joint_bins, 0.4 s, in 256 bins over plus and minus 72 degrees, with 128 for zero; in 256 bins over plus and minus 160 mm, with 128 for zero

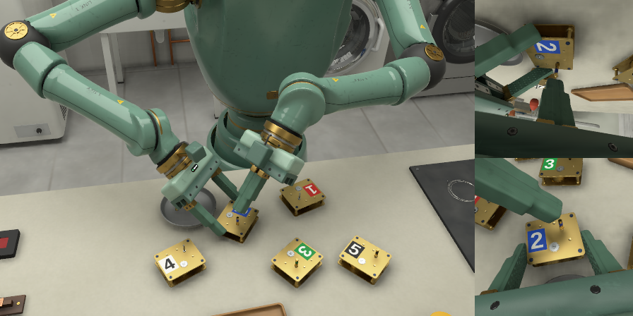R joints 81 72 -90 119 -116 28 -5, 525 -221 824, 51 57 -65, 75 -66 0, 69. L joints 83 -2 -80 81 68 -66 -137, 547 -203 865, 36 -60 -72, 86 51 0, 0. Torso joints 217. Camera 1077 -355 1478, -71 19 -67, 26 97 0

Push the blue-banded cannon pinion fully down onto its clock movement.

128 128 128 128 128 128 128 138 129 130 128 132 129 126 130 1 128
